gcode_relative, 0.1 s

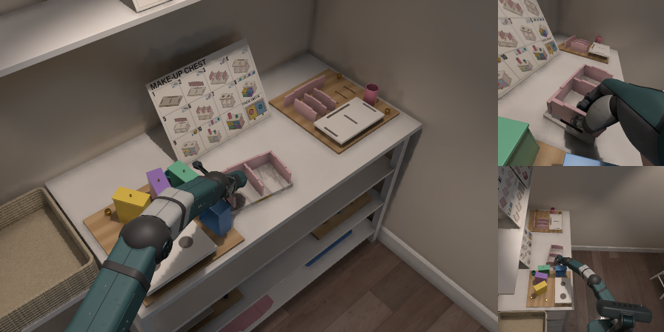R 704 463 851, -5 47 -88, 100 -2 -7, 3, tips 15 36 124, 20 54 125, 4 55 125. Base. Camera 184 -364 1980, 41 55 -73, 81 -59 0

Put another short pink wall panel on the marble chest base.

G91 G1 X-0.6 Y0.5 Z-3.5 A-0.5 B0.3 C0.3 S0.0
